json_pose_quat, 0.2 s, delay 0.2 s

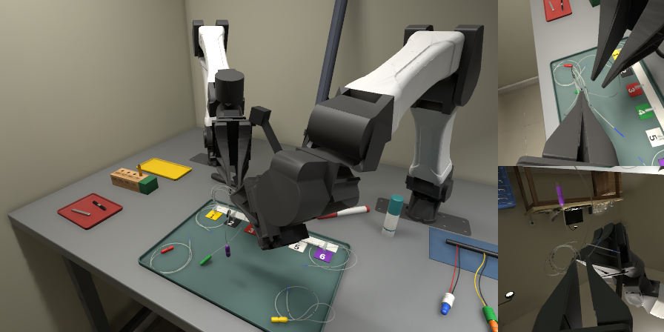R 389 -21 159, 79 57 -21, -59 81 -3, 13. L 421 2 164, -7 -76 -64, -87 36 -33, 0. Camera 751 217 422, -77 -44 -46, -49 87 -1
{"right": {"position": [0.389, -0.021, 0.159], "rotation": [0.601, -0.249, 0.738, 0.182], "gripper": 0.013}, "left": {"position": [0.421, 0.002, 0.164], "rotation": [0.242, 0.447, -0.788, 0.347], "gripper": 0.000}}

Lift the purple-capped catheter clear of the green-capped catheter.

{"right": {"position": [0.389, -0.021, 0.158], "rotation": [0.597, -0.231, 0.745, 0.190]}}
